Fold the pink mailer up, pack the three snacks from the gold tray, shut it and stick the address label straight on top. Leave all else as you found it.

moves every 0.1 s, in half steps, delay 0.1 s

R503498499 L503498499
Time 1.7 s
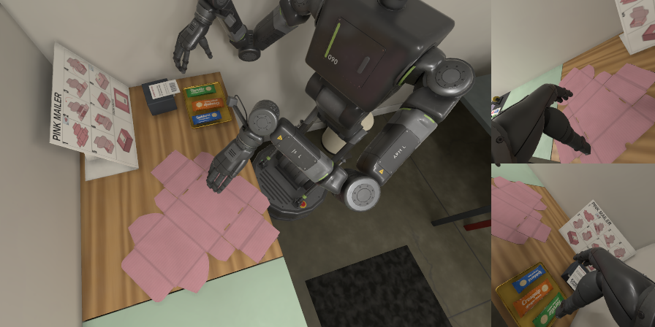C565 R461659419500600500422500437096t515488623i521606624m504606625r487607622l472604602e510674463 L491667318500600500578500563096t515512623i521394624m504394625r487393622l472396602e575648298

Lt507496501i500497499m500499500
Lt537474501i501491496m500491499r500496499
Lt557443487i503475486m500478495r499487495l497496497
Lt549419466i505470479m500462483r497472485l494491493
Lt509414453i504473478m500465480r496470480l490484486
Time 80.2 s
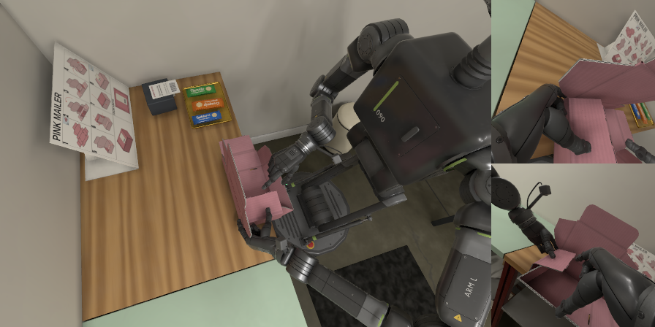C565 R534694318464584459425448460072t515488623i515606624m506544575r490540566l478539559e592687420 L513703292487539591588462529065t517510622i515404626m507457574r490460566l479461559e599643216

R511526476481500533500
R485518474492500514500
R455504475504500494500
R437496478508500486500e411508472
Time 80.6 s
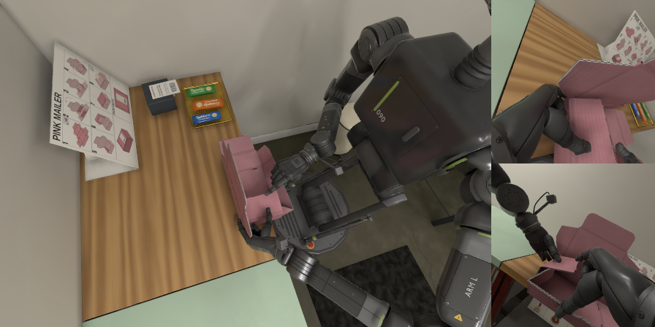C565 R531697313457579455429440463073t515487623i515606624m506544575r490540566l478539559e597689416 L513703292487539591588462529064t517510623i515404626m507457574r490460566l479461559e599643216

R441498482510498486500
R464500491 Lt492496501
hold
R498500502500500498500t499503501
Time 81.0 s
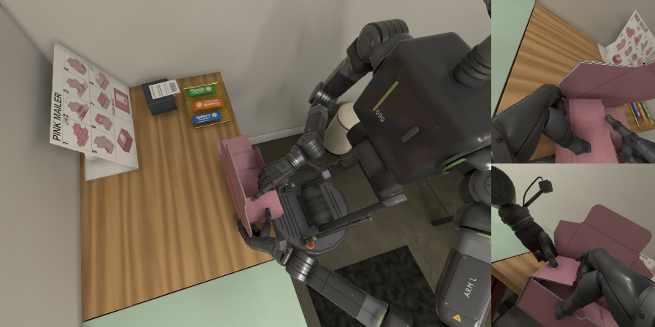C565 R523697310463583458425447460074t516486622i515606624m506544575r490540566l478539559e586689413 L512703292487539591588462529064t516510623i515406626m507457574r490460566l479461559e599643216

hold
Rt498503501 Li500502501
Rt498504501
hold
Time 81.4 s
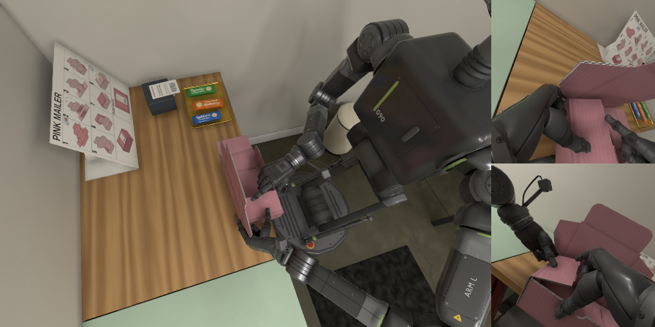C565 R523697310464583458425447460073t516486623i515606624m506544575r490540566l478539559e585689413 L512703292487539591588462529064t516510623i515405627m507457574r490460566l479461559e599643216

Lt493496500i500502500
Li500501500
Rt498504501 Li499500500
Lt493495500i499499499
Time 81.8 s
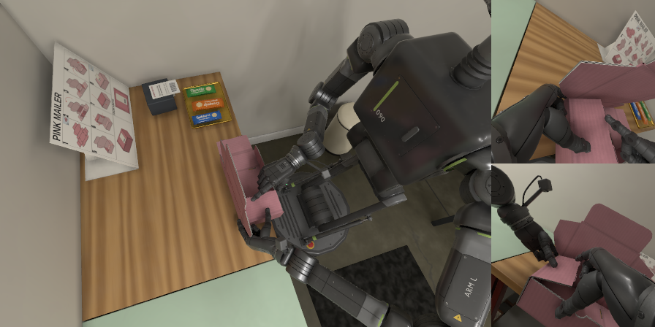C565 R523697310464583458425447460073t515487623i515606624m506544575r490540566l478539559e586689413 L512703292487539591588462529064t516509623i515404626m507457574r490460566l479461559e599643216

hold
hold
Li500502501
Lt494497500
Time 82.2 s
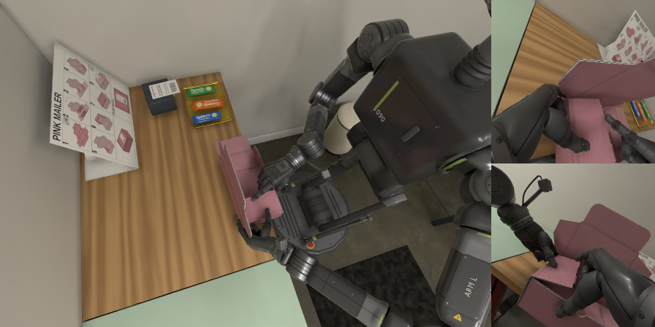C565 R523697310464583458425447460072t514488623i515606624m506544575r490540566l478539559e586689413 L513703292487539591588462529063t515508623i515403626m507457574r490460566l479461559e599643216

hold
Rt500503501 Li500502500
Li501500500
hold
Li500499500
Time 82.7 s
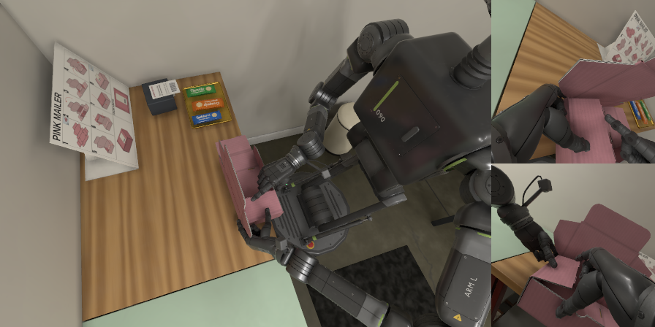C565 R523697310464583458425447460072t515488623i515606624m506544575r490540566l478539559e585689413 L513703292487539591588462529063t515508623i516403626m507457574r490460566l479461559e599643216

hold
hold
Rt500503500
hold
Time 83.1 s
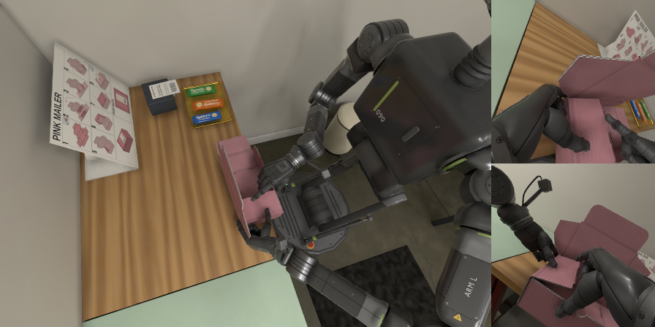C565 R523697310464583458425447460072t515488623i515606624m506544575r490540566l478539559e585689413 L513703292487539591588462529064t515508623i516401626m507457574r490460566l479461559e599643216

hold
hold
hold
Rt500503500
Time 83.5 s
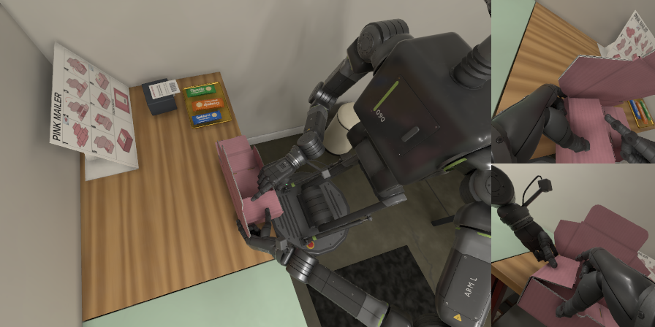C565 R523697310464583458425447460071t515489623i515606624m506544575r490540566l478539559e585689413 L513703292487539591588462529064t515507623i516401626m507457574r490460566l479461559e599643216

R498498500 Lt494497501
Li499500500
Lt495498500
Rt500502501 Lt494499499
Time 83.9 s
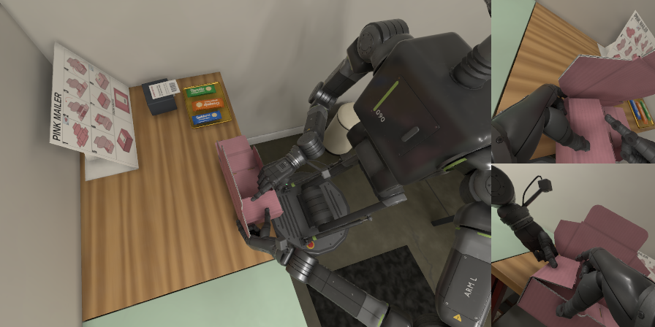C565 R523697310464583458425447460070t515490622i515606624m506544575r490540566l478539559e585689413 L512703292487539591588462529064t515508624i515401626m507457574r490460566l479461559e599643216

Lt495499499
Lt495497500i500500499
hold
Li500501500
